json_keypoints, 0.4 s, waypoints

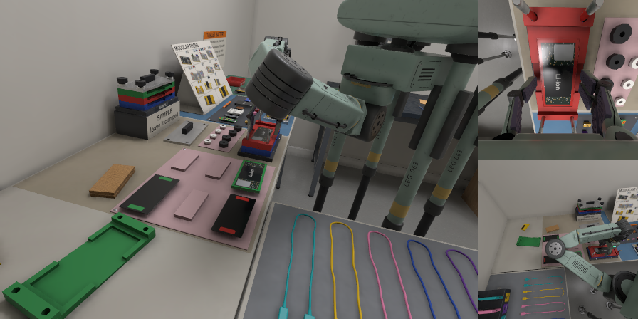R 367 -236 63, 0 0 -100, 73 -69 0, 76. Base. Camera 866 466 381, -45 -76 -46, -88 47 9
{"arm": {"points": [366.8, -235.8, 183.2, 332.0, -203.3, 63.1, 401.4, -269.2, 63.3]}, "base": [0.0, 0.0, 0.000]}

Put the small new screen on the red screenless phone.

{"arm": {"points": [404.9, -190.8, 240.4, 370.2, -158.2, 120.3, 439.6, -224.1, 120.5]}, "base": [0.0, -0.1, 0.000]}
